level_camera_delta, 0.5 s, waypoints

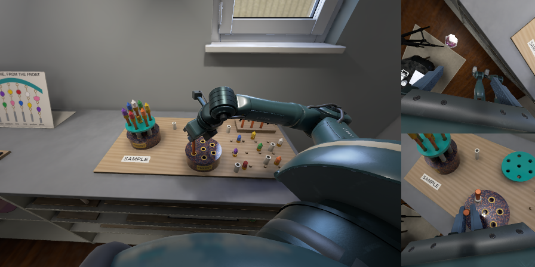R -27 333 374, -37 84 38, 73 1 69, 11. L -542 192 95, 0 100 0, 85 0 52, 110. Base. Head -32 40. Camera 489, 0 65 76, 100 0 0

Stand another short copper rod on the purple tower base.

R500513500499500499489 L500500501500500500500 B500500500
